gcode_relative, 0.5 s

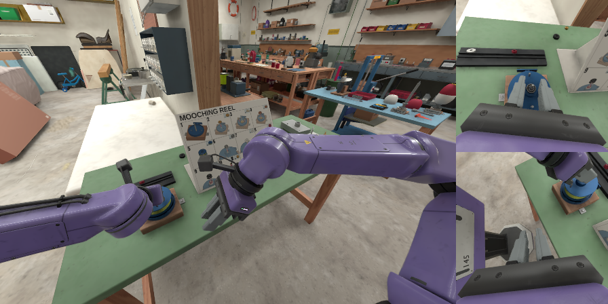R 334 -28 162, -1 58 -81, 100 1 0, 18. L 504 134 111, 77 5 -64, 7 -100 0, 29. Base. Camera 136 -22 494, 79 -20 -58, -25 -97 0

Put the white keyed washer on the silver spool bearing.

T2 G91 G1 X17.8 Y84.1 Z18.7 A0.1 B0.1 C-0.1 S52.8
